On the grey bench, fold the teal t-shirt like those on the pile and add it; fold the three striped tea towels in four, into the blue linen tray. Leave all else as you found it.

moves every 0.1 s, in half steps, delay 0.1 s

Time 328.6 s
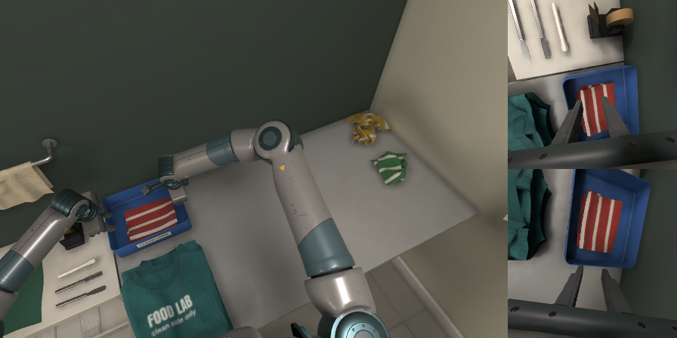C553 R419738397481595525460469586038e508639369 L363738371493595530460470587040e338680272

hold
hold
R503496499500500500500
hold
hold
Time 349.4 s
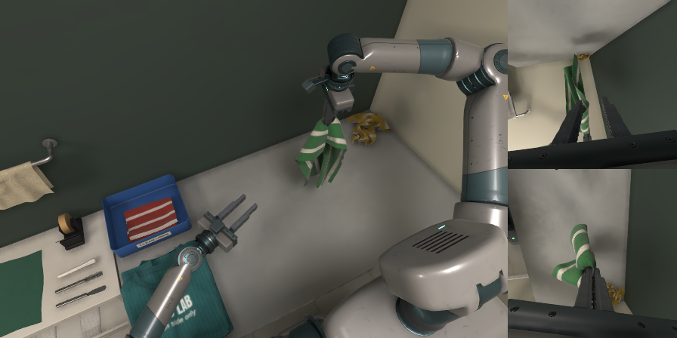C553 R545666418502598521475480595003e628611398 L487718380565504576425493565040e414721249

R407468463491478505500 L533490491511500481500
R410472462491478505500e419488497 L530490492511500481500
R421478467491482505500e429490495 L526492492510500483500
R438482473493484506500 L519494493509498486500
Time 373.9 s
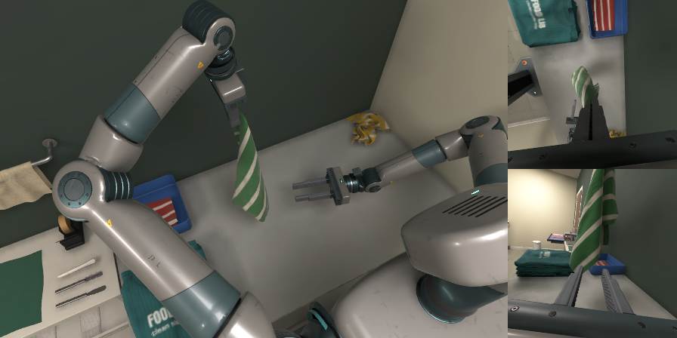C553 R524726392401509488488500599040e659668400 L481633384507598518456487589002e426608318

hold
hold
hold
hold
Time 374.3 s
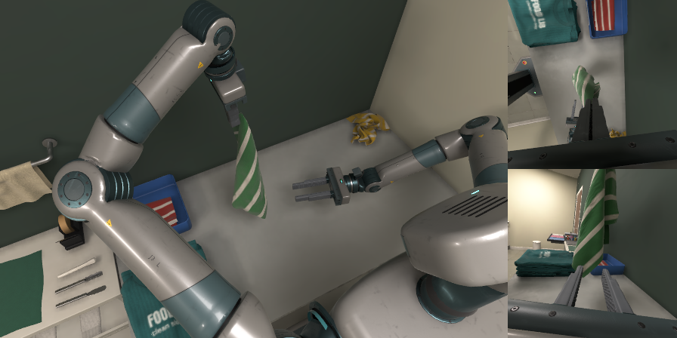C553 R524726392401509488488500599040e659668400 L481633384507598518456487589002e426608318

hold
hold
hold
hold
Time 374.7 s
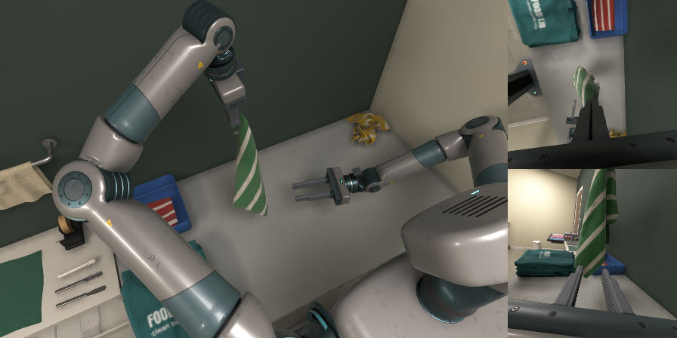C553 R524726392401509488488500599040e659668400 L481633384507598518456487589002e426608318

hold
hold
hold
hold
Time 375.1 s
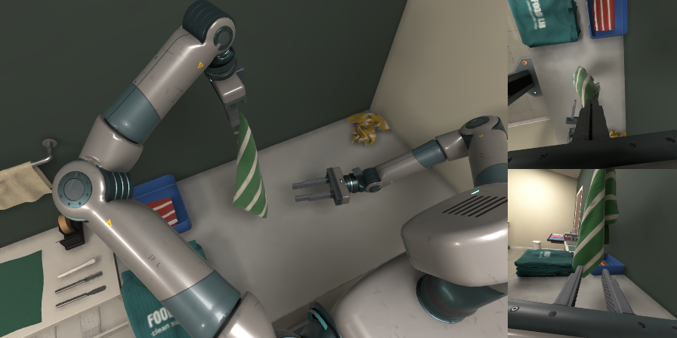C553 R524726392401509488488500599040e659668400 L481633384507598518456487589002e426608318

hold
hold
hold
hold
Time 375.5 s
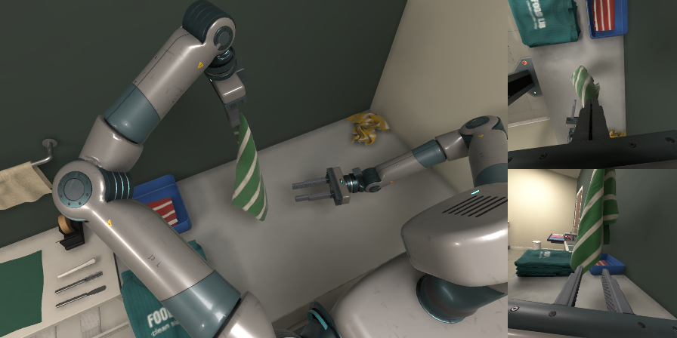C553 R524726392401509488488500599040e659668400 L481633384507598518456487589002e426608318

hold
hold
hold
hold
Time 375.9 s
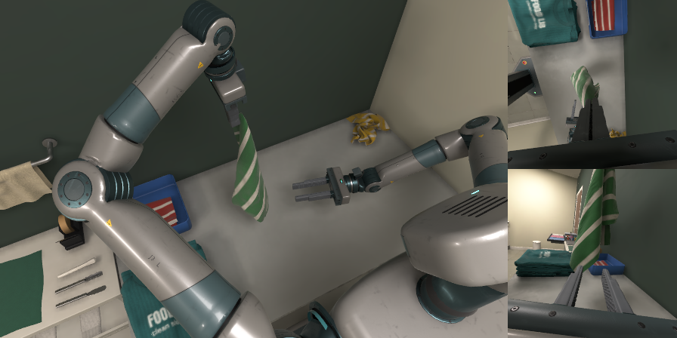C553 R524726392401509488488500599040e659668400 L481633384507598518456487589002e426608318

hold
hold
hold
hold
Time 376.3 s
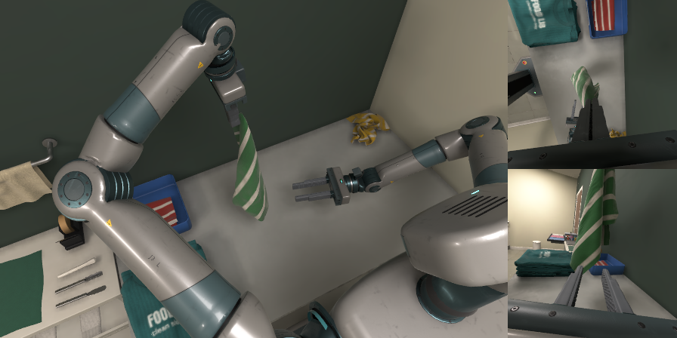C553 R524726392401509488488500599040e659668400 L481633384507598518456487589002e426608318

hold
hold
hold
hold
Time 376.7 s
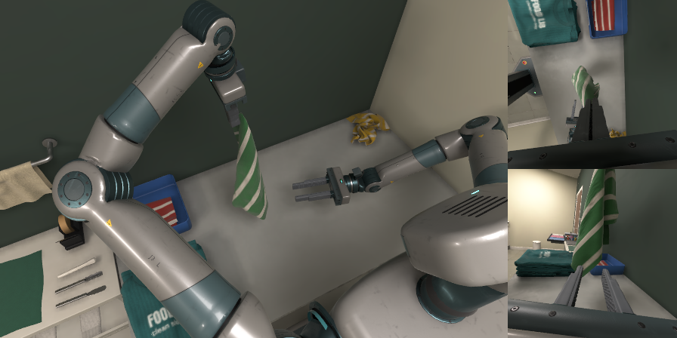C553 R524726392401509488488500599040e659668400 L481633384507598518456487589002e426608318

hold
hold
hold
hold
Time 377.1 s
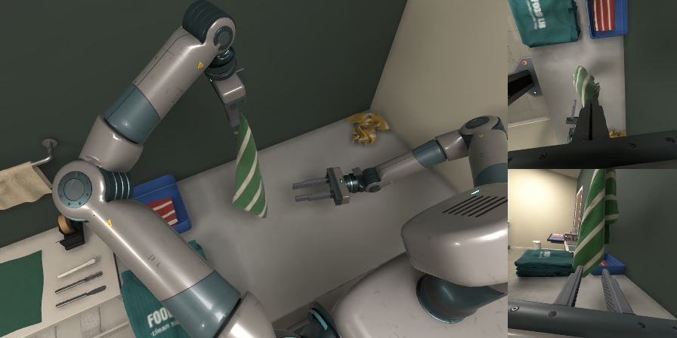C553 R524726392401509488488500599040e659668400 L481633384507598518456487589002e426608318

hold
L500500496502506501500
L500500496501514503500e499492493
L500500496502524505500e499482488
L501498494502530505500e500472482
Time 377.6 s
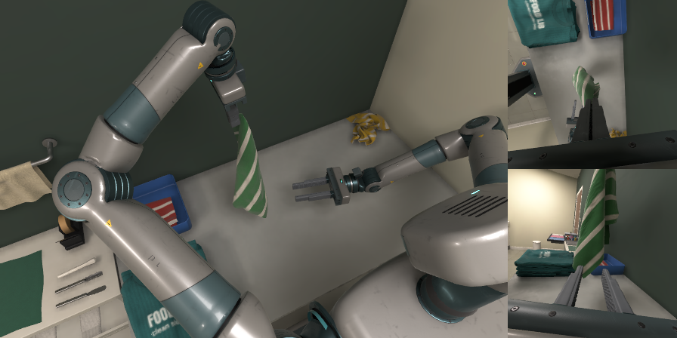C553 R524726392401509488488500599040e659668400 L481634384507598518459486590002e426608318

L501496494504536506500e499470479
L501498494504538506500e500470480
L500498496504538506500e500470480
L500498496503538508500
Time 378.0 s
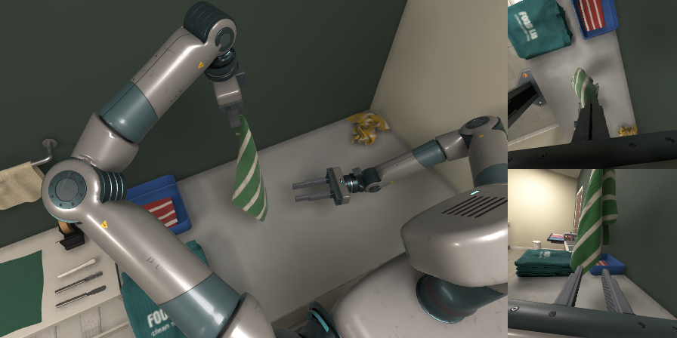C553 R524726392401509488488500599040e659668400 L481633384506598518476484596002e425603315

L500498496503538508500
L501498494503538508500
L501498494503538508500e501496498
L501498494503538508500e502486492
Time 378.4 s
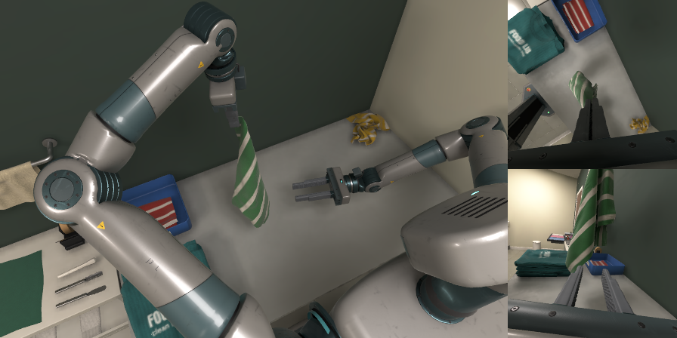C553 R524726392401509488488500599040e659668400 L481634384506598518497482598002e425601313

L501498494504538506500
R500498496 L501498494504538506500
L501498494504538506500
L500500496503536508500
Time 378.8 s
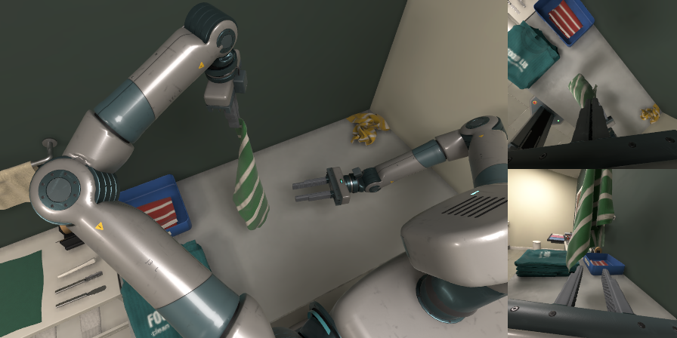C553 R524726392401509488488500599040e659668400 L481633383506598519519480596002e425599312

L500500496503536508500
L502500496503538508500
L503498495503538508500e502504505
L503498495503538508500
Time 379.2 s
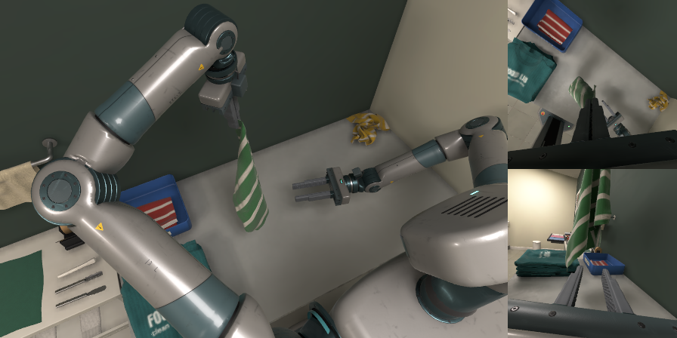C553 R524726392401509488488500599040e659669400 L481634383506598519539480590002e425601312

L501498494503538508500
L501498494503538508500
L500498496501538507500
L500498496501538507500e501496498
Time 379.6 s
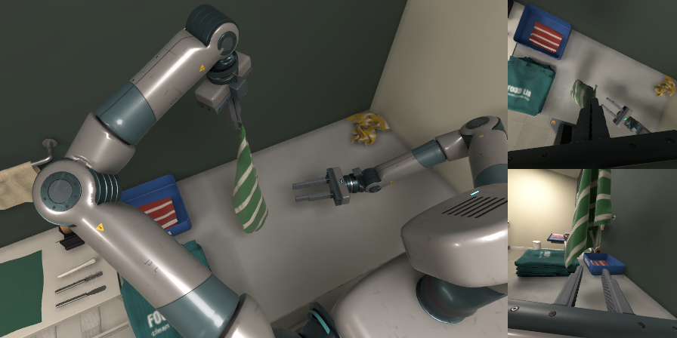C553 R524726392401509488488500599040e659669400 L482634383505598519558481579002e425601312

L500498496503538508500e502484492
L501498494503538508500
L502498492504538506500
L501500494504538506500
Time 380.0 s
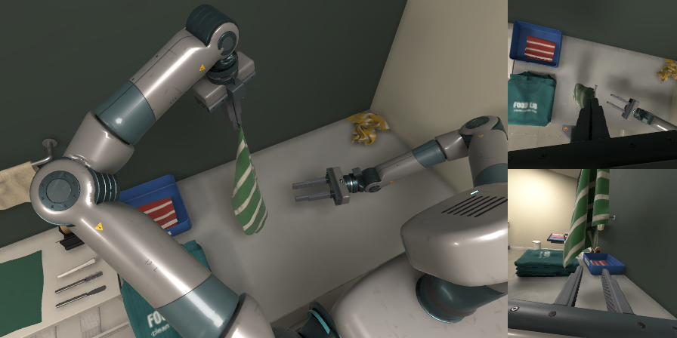C553 R524726392401509488488500599040e659668400 L482634383505598519574483565002e425600311

L500500496504538506500
L500498496503538508500
L500498496503538508500
L501498494503538508500e502504505
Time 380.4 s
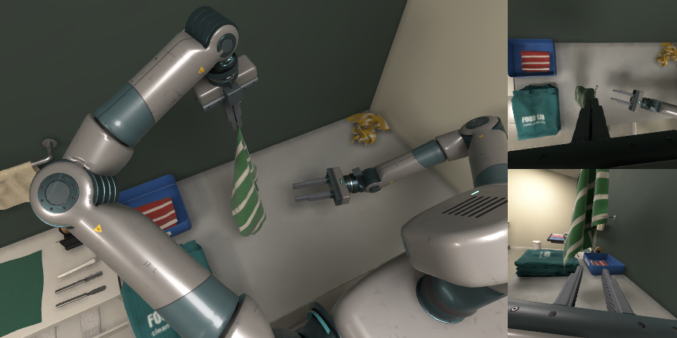C553 R524726392401509488488500599040e659668400 L482634382506598520587485548002e424601312

L503498495503538508500
L501498494503536508500
L500498496502532505500
L500498496502524505500
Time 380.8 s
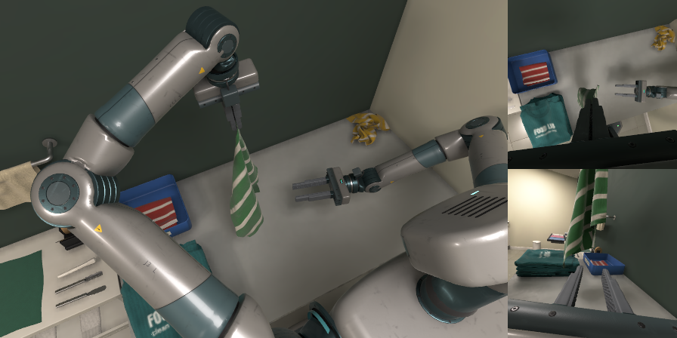C553 R524726392401509488488500599040e659668400 L482634382506598520595489528002e424602312

L500500496501516503500
L502498496
hold
hold
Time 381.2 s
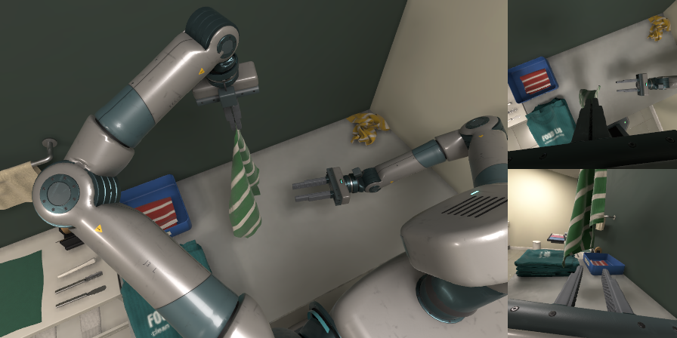C553 R524726392401509488488500599040e659668400 L482634382506598520598491518002e424602312

hold
L499498497
hold
hold
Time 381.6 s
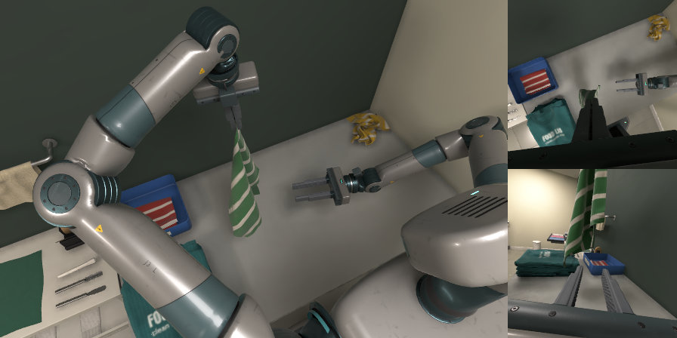C553 R524726392401509488488500599040e659668400 L482634382506598520598491517002e424602312

hold
hold
hold
hold
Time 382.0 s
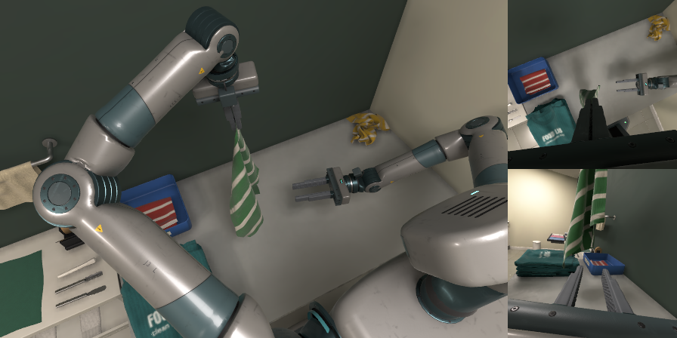C553 R524726392401509488488500599040e659668400 L482634382506598520598491517002e424602312

hold
hold
hold
hold
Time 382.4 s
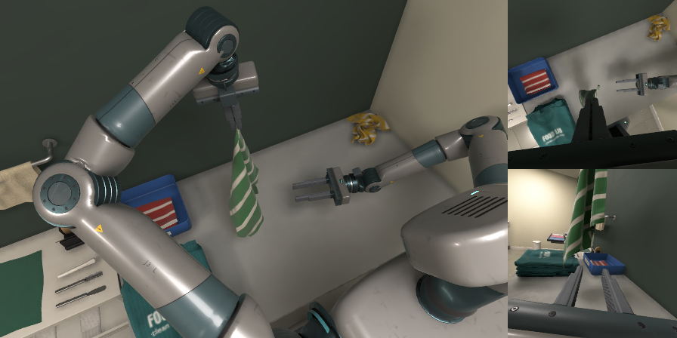C553 R524726392401509488488500599040e659668400 L482634382506598520598491517002e424603312

hold
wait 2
R488494497499500502500
R476488495498498504500
R457480493495496506500
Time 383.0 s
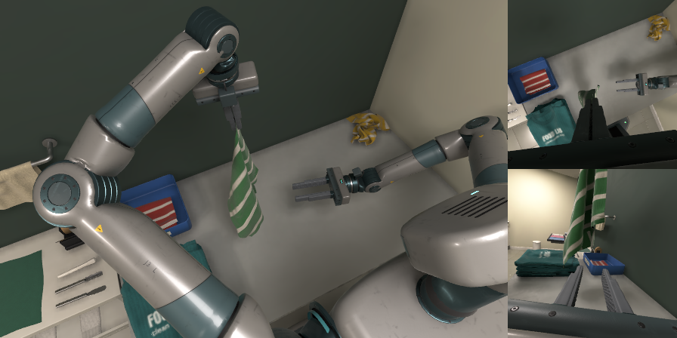C553 R524726392401509488488500599040e659669400 L482634382506598520598491517002e424602312

R442474492494494508500
R434470491491494509500
R427468490491494509500
R429468491491494509500
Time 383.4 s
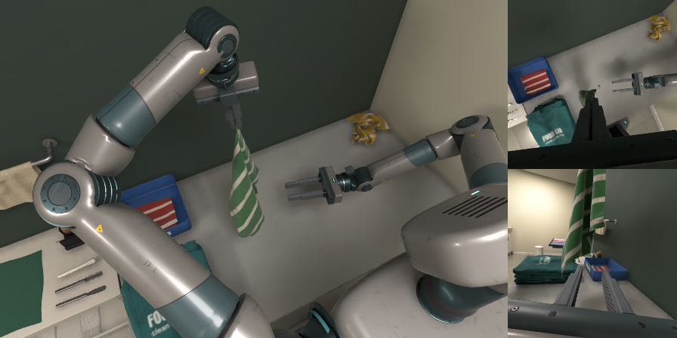C553 R516723391401504485485503599040e652670403 L482634382506598520598491517002e424602312

R432468490491494509500
R441472490493496510500
R453476491495496506500
R471486495
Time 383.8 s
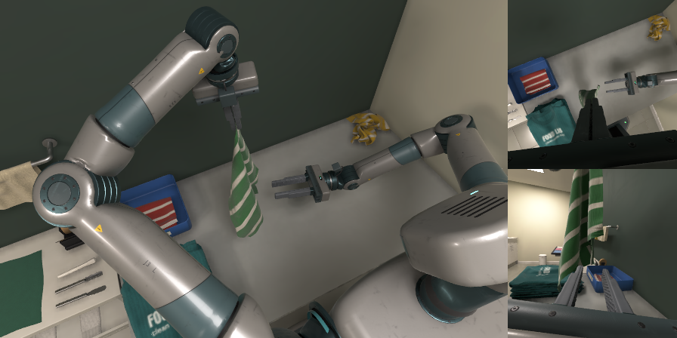C553 R505718390402499482482507598040e642671406 L482634382506598520598491517002e424602312

R486492498
R496496498499500502500
hold
hold
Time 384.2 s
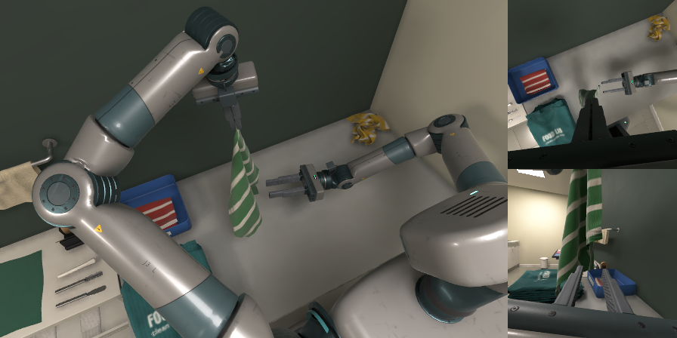C553 R501716390402497481480508598040e639672406 L482634382506598520598490517002e424602312

hold
hold
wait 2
R494498495
R485496491500500500496
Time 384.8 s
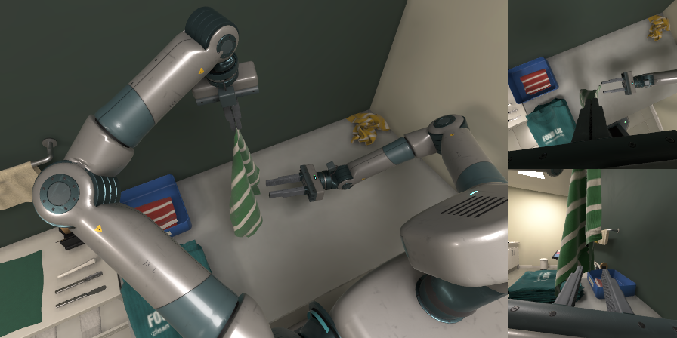C553 R501716390402496481481508598040e639672406 L482634382506598520598490517002e424602312

R472494485
R463494480500500500496
R457494480
R453494482e458512505
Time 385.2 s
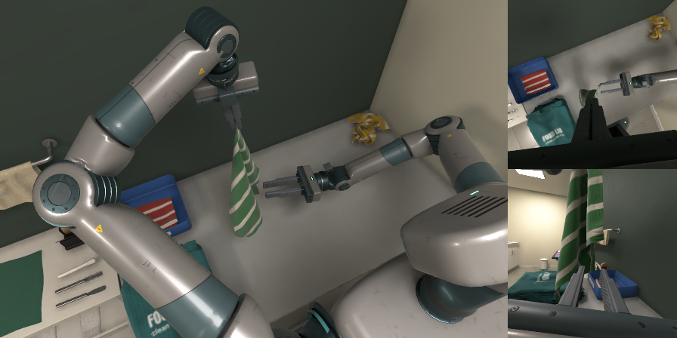C553 R498716388402496481480508598032e636674406 L482634382506598520598491517002e424602312

R458496487e460508505
R467496491
R480498495
R492498498500500500497
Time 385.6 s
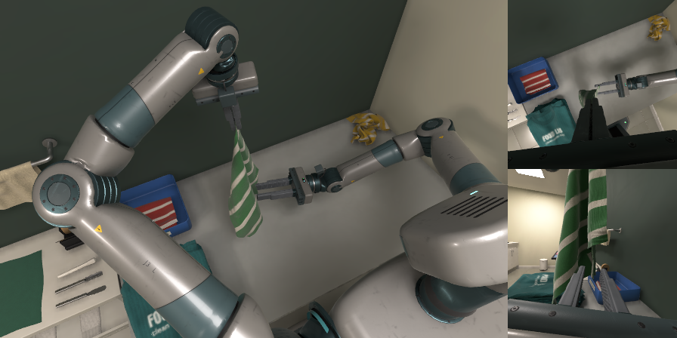C553 R491716386402496481480508598032e630676407 L482634382506598520598490517002e424603312

hold
R501498498500500500485 L502498496
hold
R500498496501502498486
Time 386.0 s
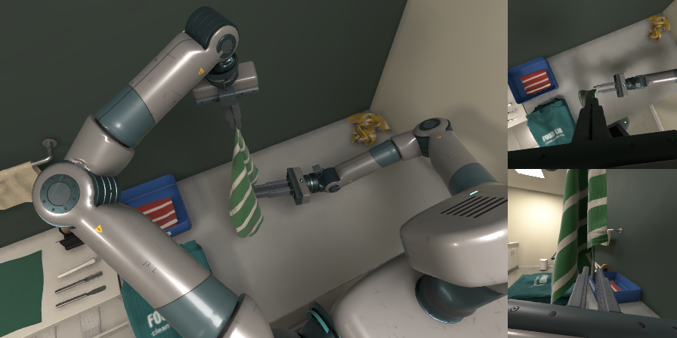C553 R490716386402496481480508598014e629676407 L482634382506598520598490517002e424603312

hold
hold
R501498498500500500500
hold
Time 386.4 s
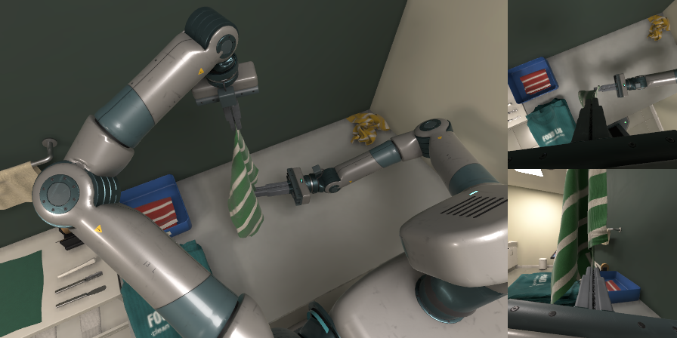C553 R489716386402497481481508598001e630676407 L482634382506598520598490517002e424603312

hold
hold
hold
hold
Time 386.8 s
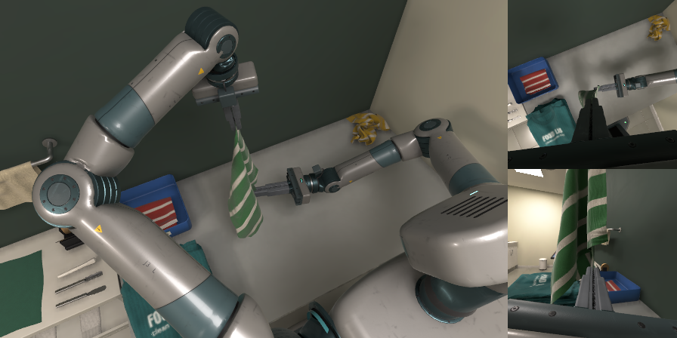C553 R489716386402497481481508598001e630676407 L482634382506598520598490517002e424603312

hold
hold
R502498496500500500528
hold
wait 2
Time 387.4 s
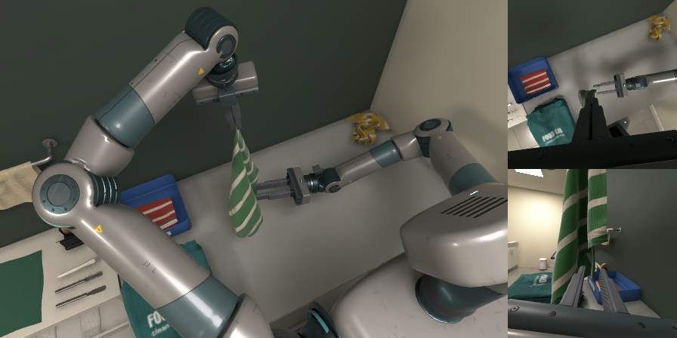C553 R490716386402497481481508598029e630676407 L482634382506598520598490517002e424603312

R503498499500500500510
R509498500
R523498502
R544500505
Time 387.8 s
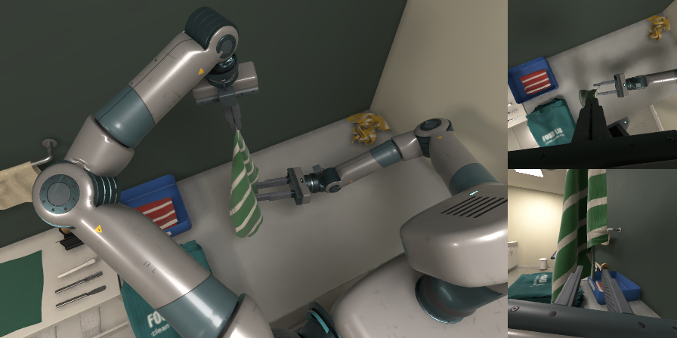C553 R490716386402497481481509598039e630676407 L482634382506598520598490517002e424603312

R566500509
R586502514
R590500516 L504498497500498500500
R571500509502500501500 L504498500500492500500
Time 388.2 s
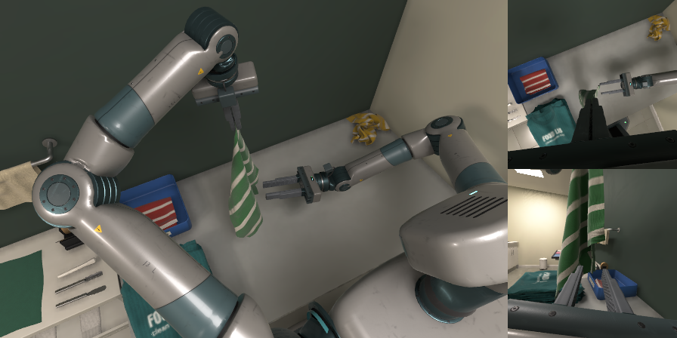C553 R501716388402497481481509598039e637673406 L482634382506598520598490517002e424603312

R546498502502502501500 L504498502499482497500
R529500498504506500500 L505498504498470495500
R526498497504508500500 L506498507500460491500
R527498495505510498500 L509498509500456491500
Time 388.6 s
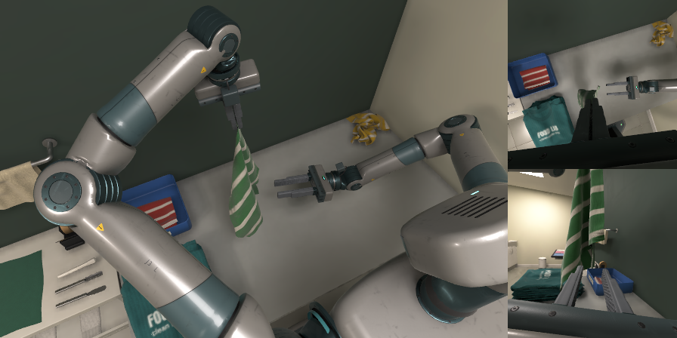C553 R509716389401497483483507598039e645671405 L482634383505598520595489528002e425602313

R529498496505510498500 L511498510500454491500
R529498496505510498500 L513498510498452490500e511486505
R529500496505508498500 L511498510498452490500
R526498497504508500500 L511496510499452488500
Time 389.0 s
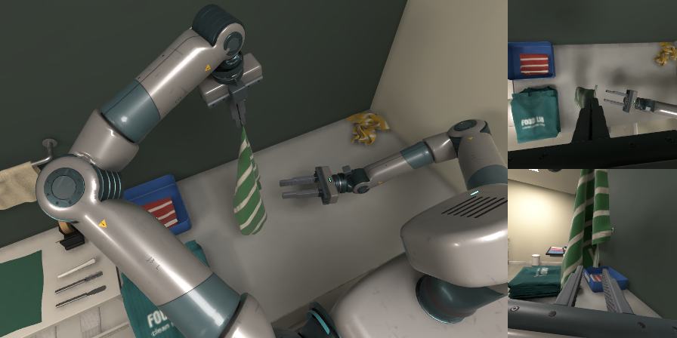C553 R513716389401498489489505599039e652673402 L484634385505598521584485551002e426600314

R526498497504510500500 L509498509499452488500
R524498496504510500500 L509498509499452488500
R524498496505510498500 L509498509498452490500
R524498496505510498500 L511498510498452490500
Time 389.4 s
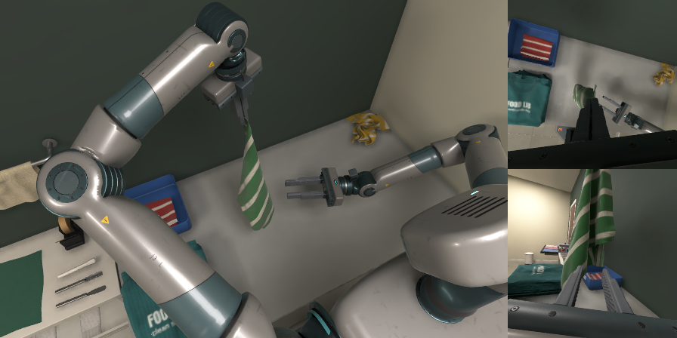C553 R517716389400499494494502600039e658675399 L486634387506598521567481572002e428598314

R522498495504510500500 L513498510498452490500
R522498495503510499500 L513498510500452491500
R520498494502510501500 L511498510500452491500
R522498495500510500500 L511498510501452489500
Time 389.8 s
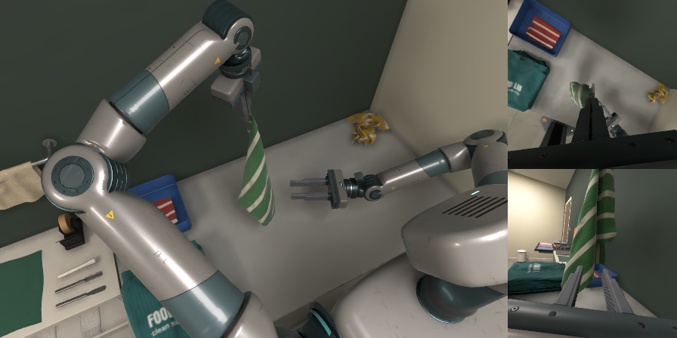C553 R521716389400500499499500600039e663677395 L488634389505598522544479587002e430597315

R520498494500510500500 L511498510499452488500
R520498494500510500500 L511498510499452488500e513488506
R519498493500510500500 L510498511499452488500
R520498496500510500500 L510498511499452488500
